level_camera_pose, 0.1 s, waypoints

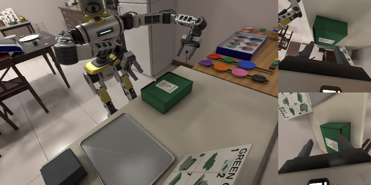R -50 428 665, 54 59 -60, -39 81 44, 80. L 230 420 819, -51 70 -49, 67 -3 -74, 68. Base. Camera 604, -6 64 77, 99 10 0
R488607416554559440461581544080 L557605455449570451567497426068 B500500500

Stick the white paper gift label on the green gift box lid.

L559604456448571452567498425068 B501500500
